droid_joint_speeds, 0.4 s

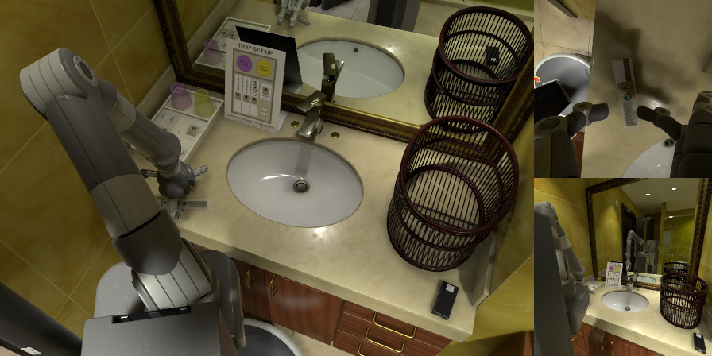R joints -30 46 -24 124 52 22 -28, 481 53 36, 3 -1 -100, 93 -35 3, 41, tips 0 -33 158, 30 121 160, 0 31 160, -30 125 157. Torso joints 866. Base. Camera -277 -169 1184, 57 -3 -82, -12 -99 -5

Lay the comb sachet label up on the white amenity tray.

[0.11, 0.05, 0.12, -0.07, -0.06, -0.07, -0.21, 0.73, 0.000, 0.000, 0.000, 0.000, 0.000, 0.000, 0.000, 0.000, 0.000, 0.000, 0.000, 0.000, 0.000, 0.000, 0.000, 0.000]
